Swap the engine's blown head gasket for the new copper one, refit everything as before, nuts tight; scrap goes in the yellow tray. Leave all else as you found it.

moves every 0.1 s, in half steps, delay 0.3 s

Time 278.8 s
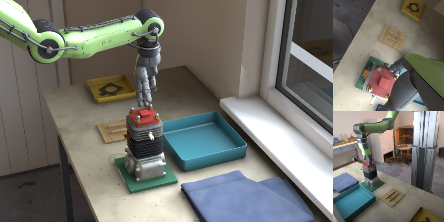C531 R489695585509581442486559580096t515488623i524606624m506607625r490540566e427640564

R502502491496616499500m496496502
R499502490498602499500
R515500496499526498500i497498501
R532500502500444500500i496496502m500500499
R522500513502396501500
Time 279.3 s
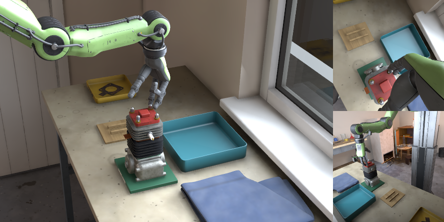C531 R486695588457579458557561555096t515488623i528608623m506607626r490540566e430638563

R500500516504384501500i500499500
R479502506504384501500i501502499
R474500486504394499500
R485500475501434498500
R502500477498484499500
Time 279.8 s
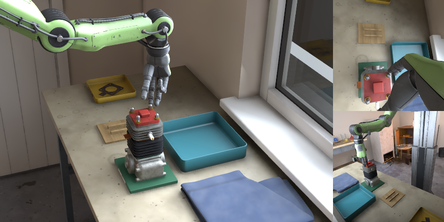C531 R491695590489581442514559579096t515488623i523602625m506606625r490540566e432633566

R508502492496542501500
R503502505496586501500
R502500506498608499500m499500501
R504500501497616497500
R506500492497616497500m495500501
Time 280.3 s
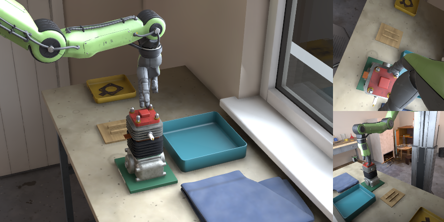C531 R488695586500581441498559581096t515488623i524602626m509606624r490540566e427639564

R512502484497604497500m493499501
R533504483498530499500m491496502
R540502493500448500500m496497501
R529502500502400499500i494507498m499500500
R505502509504392501500i497506498m501500499
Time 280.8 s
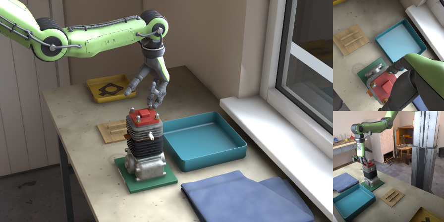C531 R485695589453580462562560550096t515488623i528601626m507607625r490540566e429638563

R493500512504428501500i500504499
R495498503502472499500
Ri501499500
hold
hold
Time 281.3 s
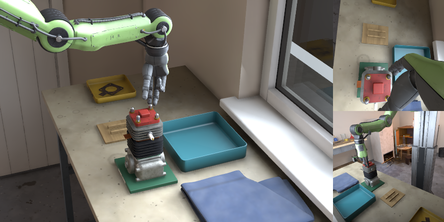C531 R490695590488581442514559579096t515488623i523606624m506606625r490540566e432634566

hold
R497482503500514500500
R492468502500532500500
R485470500498552501500
R481482499499570502500
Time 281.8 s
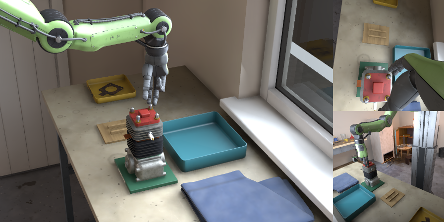C531 R491695590489581442514559580096t515488623i524606624m506606625r490540566e432634566

R481492499498584501500
R482500501498590501500
R482504501498594501500
R486502502498594501500
R490502501498594501500
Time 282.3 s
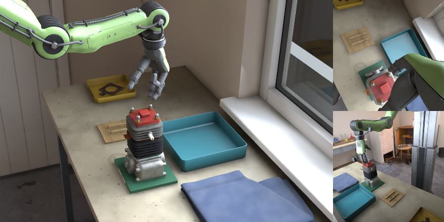C531 R486689591462580454551560562096t515488623i524606624m506606625r490540566e429637564

R492502500498592499500
R495500497499592498500
R497500495498592499500
R500500492498594499500
R501500489499594498500
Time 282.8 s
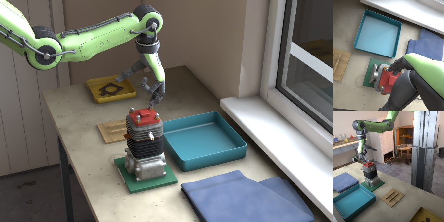C531 R481690592440580503580560495096t515488623i524606624m506606625r490540566e425643560

R502500485499594496500
R503498481499594498500
R502498477499592498500
R500500475499590496500
R499504473499586496500
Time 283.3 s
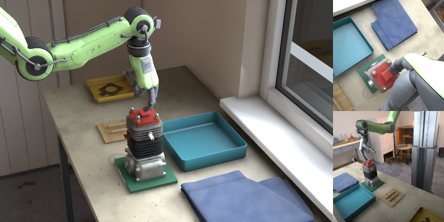C531 R482690591465581546550558435096t515488623i524606624m506606625r490540566e420648556

R500510475499574498500
R500522484499548498500
R498534492500522500500
R499524498
R500510500
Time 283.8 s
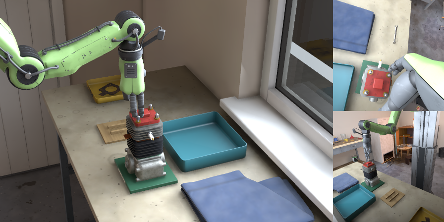C531 R484691585507582557494557418096t515488623i524606624m506606625r490540566e415652552

hold
hold
R513498509498456501500
R524500519499420502500
R516500523499436502500
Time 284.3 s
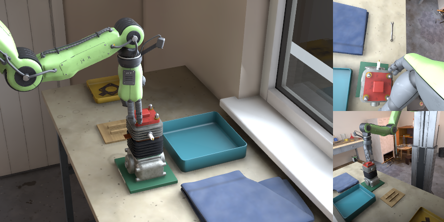C531 R484695585510582556490557419096t515488623i524606624m506606625r490540566e414653552

R499500519502482501500
R491498506502540499500
R495498495503584497500
R496500493504604499500
R493500498504610501500m496499501
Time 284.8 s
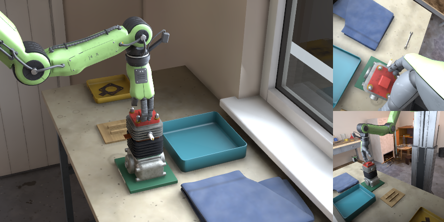C531 R486695589489582556517557420096t515488623i524606624m507606625r490540566e418650554

R493502506505610503500m493497502
R492502515505596503500m492495502
R481500507502526501500m497496501
R467502499498448501500i496496502m500499500
R480502487494404502500i497496502
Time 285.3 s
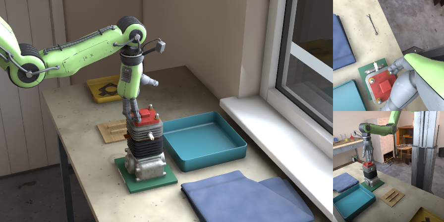C531 R488695586540580545449560439096t515488623i527608623m506607625r490540566e415652555

R503500487494392500500i499499501m501501500
R521500501494392502500
R527502516497400503500i501501500
R514500523499434502500
R497500519502480501500
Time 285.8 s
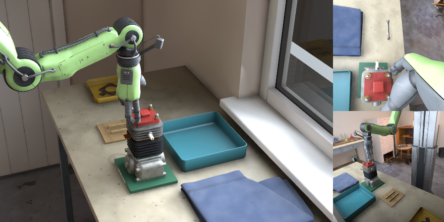C531 R484695585515582556483558420096t515488623i523605625m506606626r490540566e413653552

R491498506502540499500
R496496493503586497500
R496500493504604499500
R494502500504608501500m496497500
R494500508505610503500m496495501
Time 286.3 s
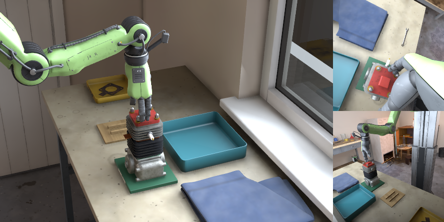C531 R486695589493582557512557419096t515488623i524606624m508608625r490540566e418650554

R497498513504598501500m497494501
R483502505502526501500m499498500
R468502496498446501500i495495502m499500500
R478500487494402500500i497495502m500501500
R503500487494392500500i500499500
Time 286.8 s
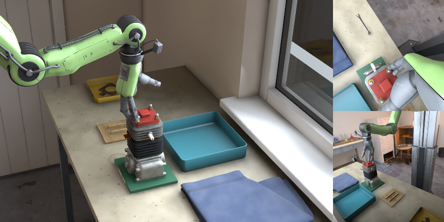C531 R488695587544580541442560445096t515488623i526610623m506605625r490540566e415652555

R521502501494392502500
R526502514495400503500
R514500521499434502500
R499498519502480501500
R491498506502540499500
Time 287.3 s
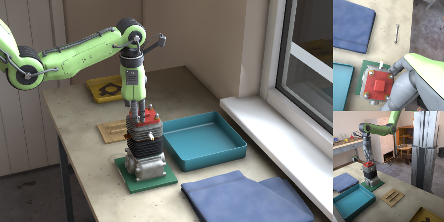C531 R485695586498582557506557418096t515488623i523602626m506606625r490540566e415652552

R495498495503584497500
R496500493504604499500
R494502500504610501500m497497501
R492502508505610503500m494496501
R492502517505596503500m493494502
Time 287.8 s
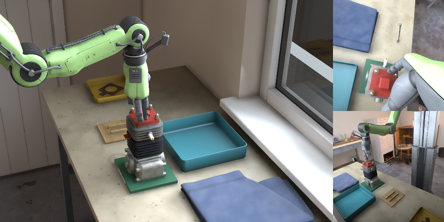C531 R487695588504581558498558419096t515488623i523601626m510608625r490540566e417651554

R480500510502526501500i497504499
R463502502499448502500m499500500
R472502495496406501500i492503499m501501499
R498500492494394500500i497502499
R519500501494392502500i500501500m501501500
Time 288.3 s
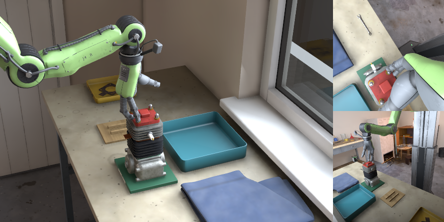C531 R487695586540580545449560439096t515488623i527605624m505605626r490540566e414652555

R529502515497398503500
R516502521499434504500
R497500519501482502500i501500500
R489496507504540499500
R495496495503584497500
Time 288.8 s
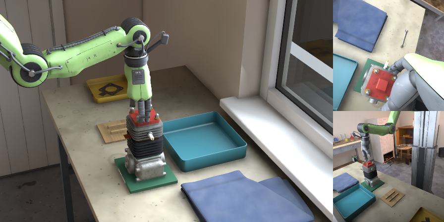C531 R486695587489582555518557419096t515488623i523606624m506607625r490540566e417651553

R496500493504604499500
R496502499504610501500m496496501
R496502509504610501500m496494501
R497498513504596501500m497493501
R481500505502524501500m499498500
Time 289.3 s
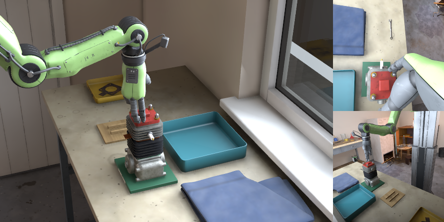C531 R487695587521581555475559423096t515488623i524606624m509611624r490540566e416651553

R468500496498446501500i495495502m500501500
R480502487494404500500i497495502
R504500484494392500500i500499500
R520502499494392502500
R527502516497400503500
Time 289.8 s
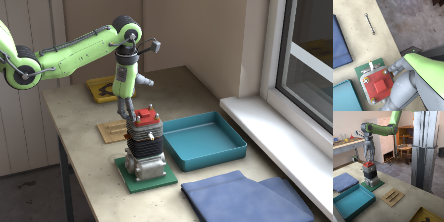C531 R484695586531580551460559430096t515488623i523606624m505605625r490540566e412653554

R514500523499434502500
R497498519502480501500
R491498506502540499500
R496498493503586497500
R496502493504606499500
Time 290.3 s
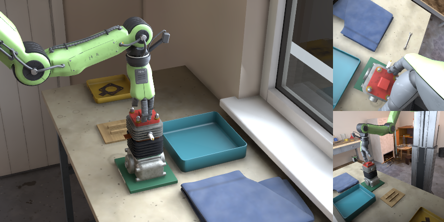C531 R486695588486582555521557420096t515488623i523601626m506606625r490540566e418650553

R494502500504608501500m497497501
R492502508505610503500m494496501
R494500516505598503500
R480500510502526501500i497504499m497497501
R463502502499448502500i495504499m499500500
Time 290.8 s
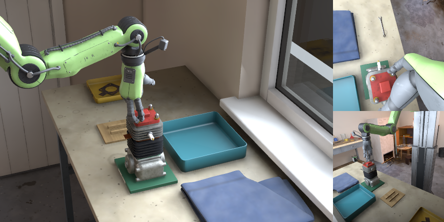C531 R488695586526581553468559426096t515488623i523601626m511611624r490540566e415652554

R472502495496406501500i494503499m501501500
R495498491494400500500i496501500
R506500492496436501500i499500500
R507502496498476501500i500499500
Ri501500500
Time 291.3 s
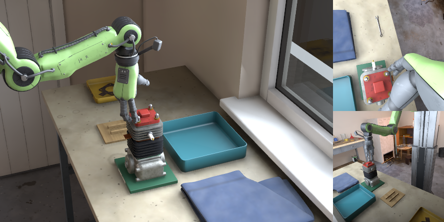C531 R484695585521581554474558423096t515488623i524607624m506606625r490540566e412654553

hold
hold
hold
R500500500
hold
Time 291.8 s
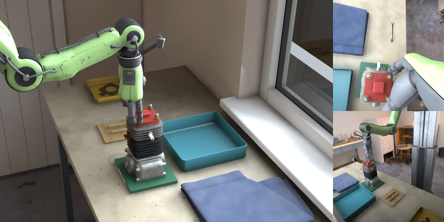C531 R484695585510582556490557419096t515488623i523604625m506606625r490540566e414653551

hold
R499498502
hold
hold
R513502509499456502500
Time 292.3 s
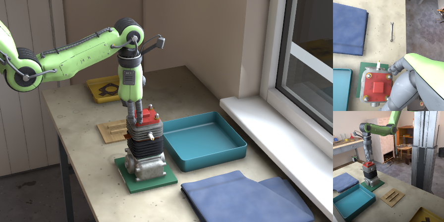C531 R484695585510582556489557419096t515488623i523605625m506606625r490540566e414653551

R522502519499418502500
R514500521501436502500
R499500519502482501500
R492498508502538499500
R495498495504584499500
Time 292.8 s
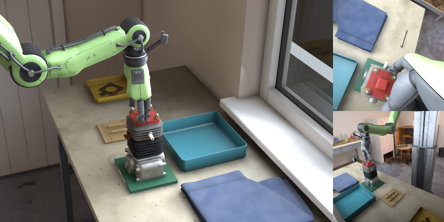C531 R485695587493582556513557419096t515488623i523605625m506606625r490540566e417651553

R496500493504606499500
R493502498504610501500m496496501
R494502508505610503500m495495501
R496500516505596503500m495493502
R481500507502526501500m498498500
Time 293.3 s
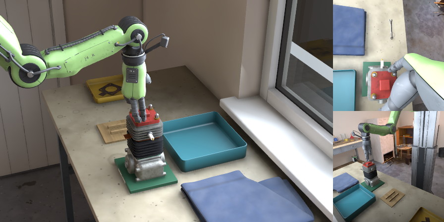C531 R488694587521581555475559423096t515488623i524605625m512611624r490540566e416652553

R467500499500448500500m499501500
R478500489496404499500i497497501m501502500
R503500487492392500500i499500500
R523502500494390502500i500501500
R527502516497398503500
